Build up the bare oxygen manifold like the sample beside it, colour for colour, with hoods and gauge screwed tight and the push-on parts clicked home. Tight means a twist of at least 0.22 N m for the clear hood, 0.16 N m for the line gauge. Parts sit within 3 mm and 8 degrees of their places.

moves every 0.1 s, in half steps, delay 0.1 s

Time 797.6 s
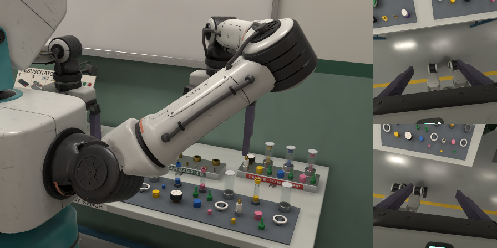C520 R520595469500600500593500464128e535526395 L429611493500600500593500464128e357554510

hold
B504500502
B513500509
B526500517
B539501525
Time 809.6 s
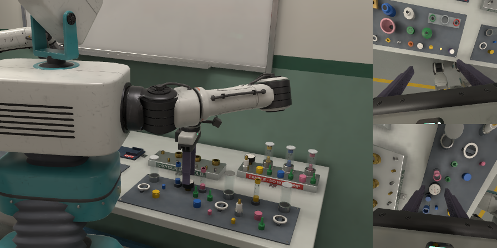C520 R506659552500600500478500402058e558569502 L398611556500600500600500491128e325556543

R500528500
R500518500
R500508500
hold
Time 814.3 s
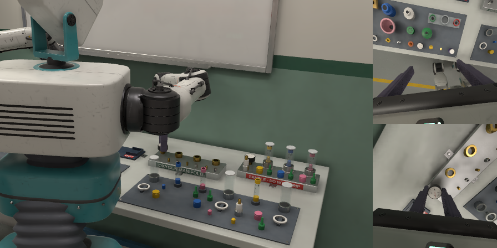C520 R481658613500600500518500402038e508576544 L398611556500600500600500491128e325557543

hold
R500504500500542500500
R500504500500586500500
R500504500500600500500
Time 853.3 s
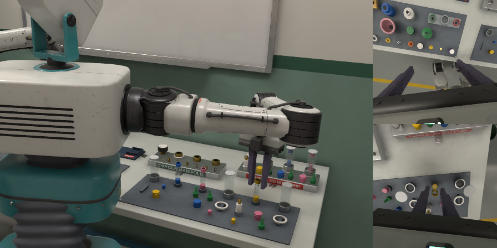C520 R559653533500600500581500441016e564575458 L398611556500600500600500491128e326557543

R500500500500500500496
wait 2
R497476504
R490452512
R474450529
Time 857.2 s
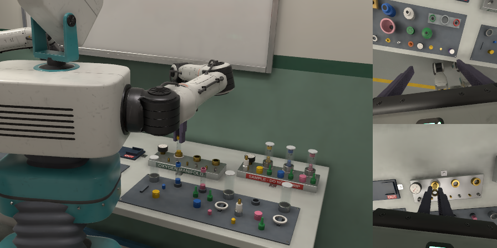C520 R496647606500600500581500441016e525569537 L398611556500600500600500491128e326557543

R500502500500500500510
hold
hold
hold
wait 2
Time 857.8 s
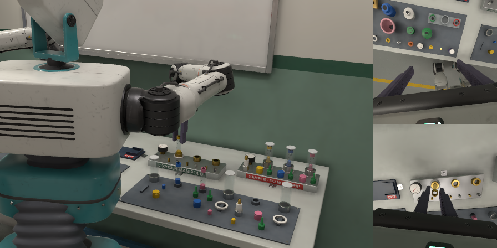C520 R496648606500600500581500441026e525569537 L398611556500600500600500491128e326557543

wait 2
R502474499
R502450495500500500504
R505446484
R513458467
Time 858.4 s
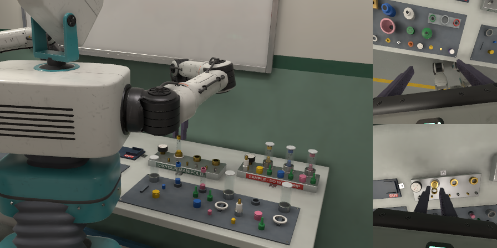C520 R497642606500600500581500441026e526566537 L398611556500600500600500491128e326557543

R525476443498498501500
R534494420
R538504410500498500500
R539508407
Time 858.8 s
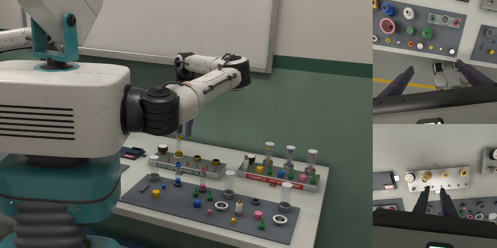C520 R503637591500600500582500442030e542563524 L398611556500600500600500491128e325557543

R538510405497498499500
R538510405e555502426
R538510405498498501500e551502419
R538510405498498501500
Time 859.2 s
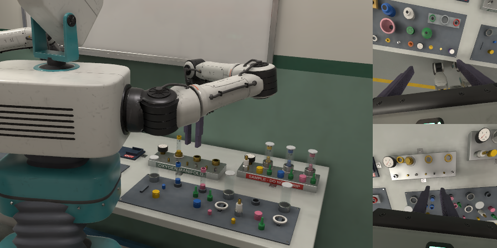C520 R510638573500600501582500443030e552563511 L398611556500600500600500491128e325557543

R538510405
R540510406497498499500
R540510406
R539512407498498501500
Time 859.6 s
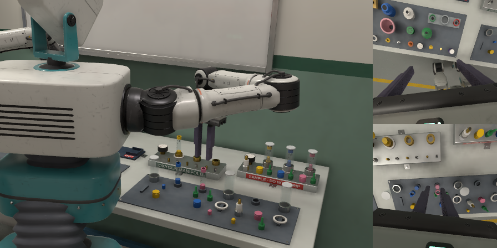C520 R519640552500600501583500444030e562567491 L398611556500600500600500491128e325557543

R537516408
R537520408497498499500
R537524408
R537524408498498501500
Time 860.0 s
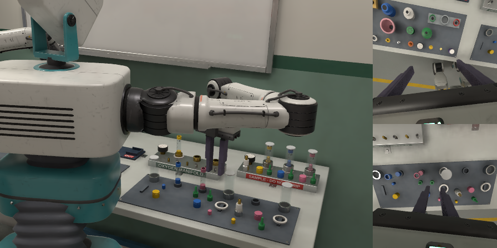C520 R527644532500600500584500445030e565573466 L398611556500600500600500491128e325557543

R538528410e472534380
R537534412499498498500
R529544428499498498500
R523552442
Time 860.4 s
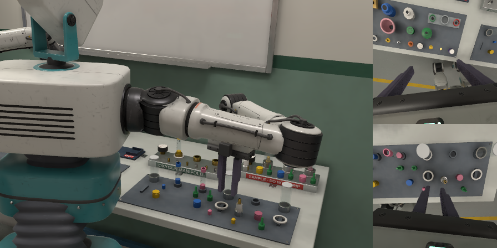C520 R535650512500600501585501447030e559580440 L398611556500600500600500491128e325557543

R514546466
R508534485
R503518496
Re500506500
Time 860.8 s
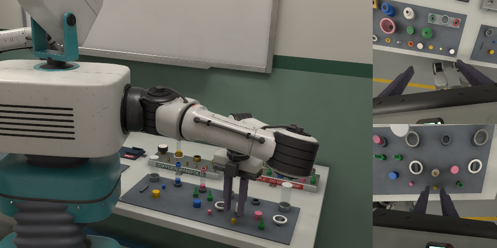C520 R539660503500600500585500447030e554579431 L398611556500600500600500491128e325557543

hold
hold
R500510500
R500522500500498500500
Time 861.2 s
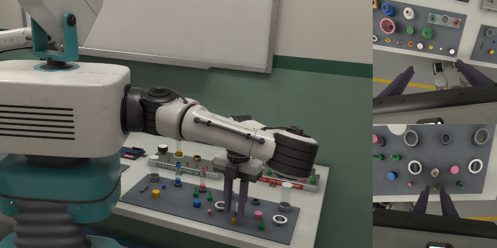C520 R539660503500600500585500447030e554580431 L398611556500600500600500491128e325557543

R500524500
R500520500
R500512500
R500506500
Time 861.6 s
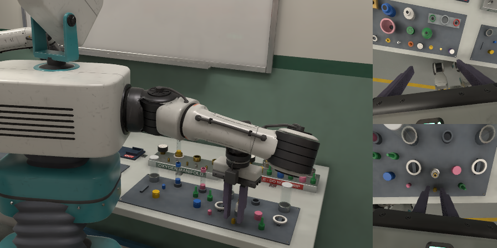C520 R539665503500600500585500448030e555579432 L398611556500600500600500491128e325557543

hold
R500502500
R500500500500500500478
R500500500
hold
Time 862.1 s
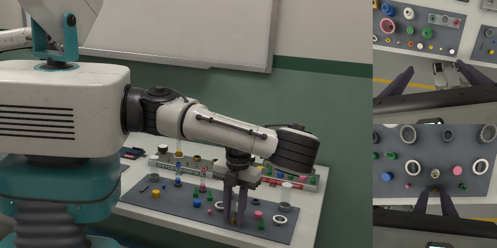C520 R539666503500600500585500448030e555579433 L398611556500600500600500491128e325557543

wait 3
R500500500500500500497
hold
hold
R498476505
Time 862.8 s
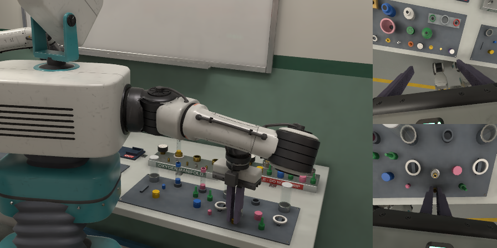C520 R539666503500600500585500448010e555579433 L398611556500600500600500491128e325557543

R494450514e501508502
R486434531500498500500e512510523
R480428550500496500500
R473438567500496500500
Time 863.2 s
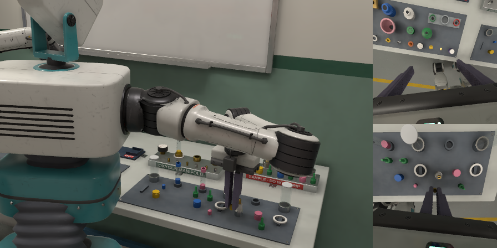C520 R536652510500600500586500449010e558580438 L398611556500600500600500491128e325557543

R469454578498496501500
R466466584498496501500
R463472588500496500500
R464474589502496499500
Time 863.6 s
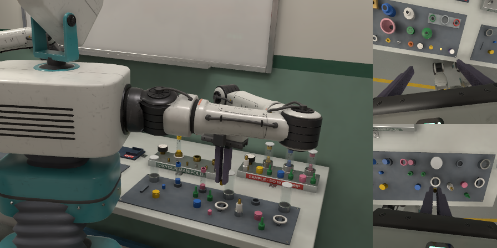C520 R528644528500600499587499452010e564574463 L398611556500600500600500491128e326557543

R464476589503496501500
R463478588501496502500
R464480589e483466600
R462484590502496499500
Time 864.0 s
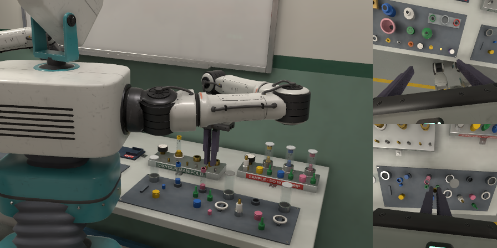C520 R521639545500600499589500454010e564570481 L398611556500600501600500491128e326557543

R463488592502496499500
R462490590501496502500
R464490589501496502500
R464490589502496499500
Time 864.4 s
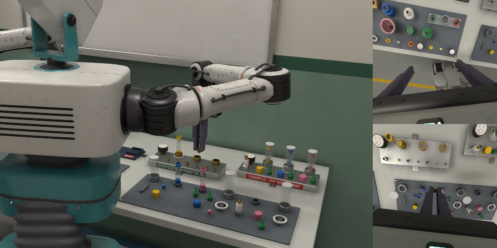C520 R512636568500600499590500457010e555563507 L398611556500600501600500491128e326557543

R463490592502496499500e448484575
R463490592503496501500
R463488592503496501500
R464490589502496499500
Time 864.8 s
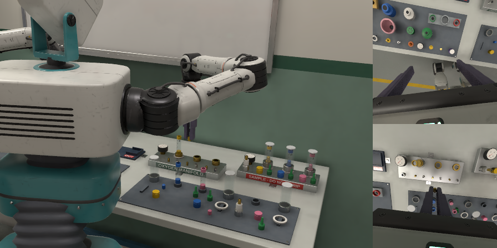C520 R504634588499600499591500459010e541561524 L398611556500600501600500491128e326557543

R467494586502496499500
R470502571
R479514553502498499500
R489522532
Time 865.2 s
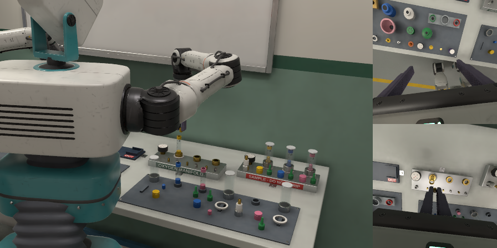C520 R497635604500600499592500461010e527563536 L398611556500600500600500491128e326557543

R496526515
R501516506
hold
hold
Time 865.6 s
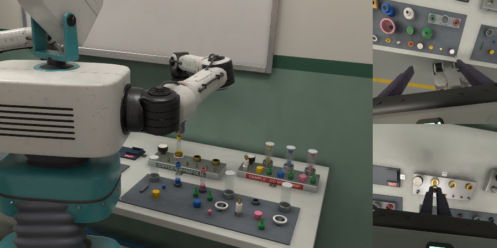C520 R496638606500600499592500462010e525565537 L398611556500600500600500491128e326557543

hold
R500502500
R500506500
R500514500
R500518500
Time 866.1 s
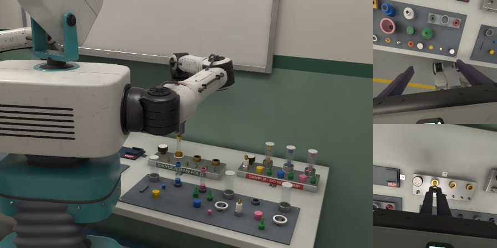C520 R496639606500600500592500461010e525565537 L398611556500600500600500491128e325557543

R500512500
hold
hold
R500500500500498500509
hold
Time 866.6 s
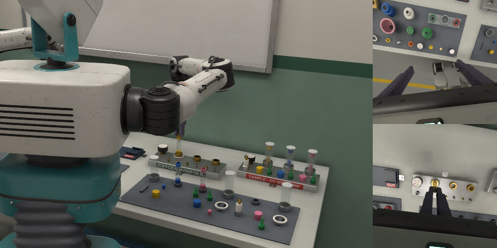C520 R496641606500600500592500462010e525566537 L398611556500600500600500491128e325557543

hold
hold
hold
hold
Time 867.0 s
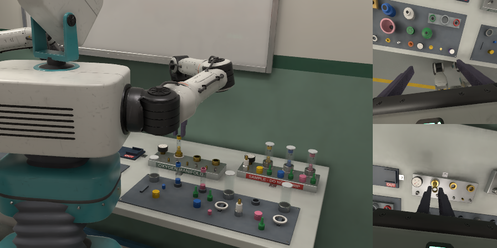C520 R496641606500600500593500462019e525566537 L398611556500600500600500491128e325557543

R504478494500506500539
R506460486500510500500
R514466466500514500500
R523484446500518500500
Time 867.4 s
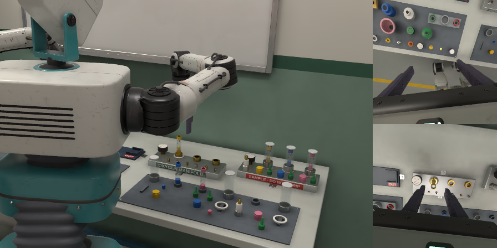C520 R498635602500600500590500456058e529563534 L398611556500600500600500491128e325557543

R533498428500524500500e570484443
R539508412498528501500
R540510406498530501500
R540510406498530501500
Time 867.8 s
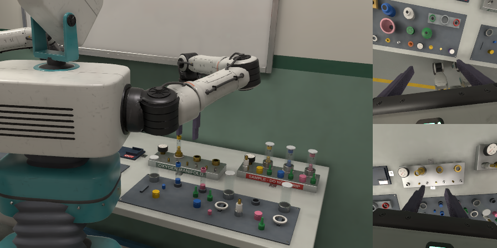C520 R505636587500600500581500441058e541561524 L398611556500600500600500491128e325557543

R538512405498530501500
R540512406498530501500
R541510406498528501500
R541512406498528501500
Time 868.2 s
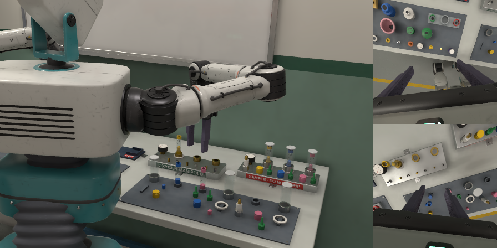C520 R514638566500600501565501424058e555563506 L398611556500600500600500491128e325557543

R541512406497530499500
R540512406497530499500
R540518409498530501500
R539526412498530501500
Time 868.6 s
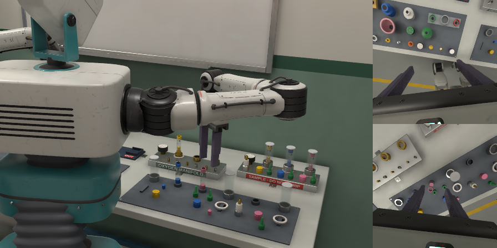C520 R523641545500600501546501411058e563568485 L398611556500600500600500491128e325557543

R535542418499528498500
R531558427499528498500
R525566443498526501500
R516566461498524501500
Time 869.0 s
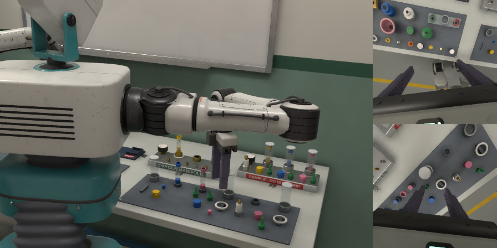C520 R530653527500600500523500403058e564575460 L398611556500600500600500491128e325557543

R508554480499516498500
R504536494500508500500
R502518499500504500500
hold
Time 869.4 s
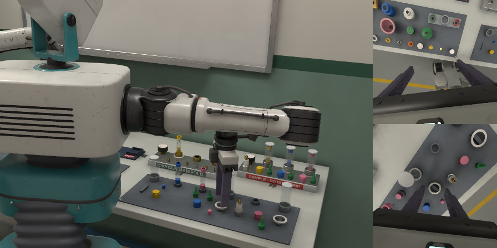C520 R532662524500600500515500401058e564575459 L398611556500600500600500491128e325557543

hold
hold
R498514501
R498528501
R500524500
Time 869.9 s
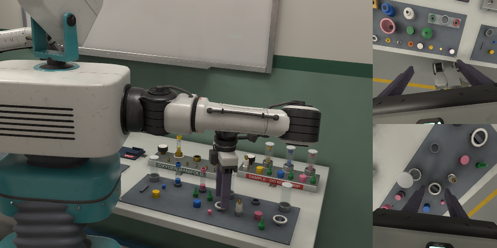C520 R531663524500600500515500401058e564575459 L398611556500600500600500491128e325557543

R501510502
R501504502
R500502500
hold
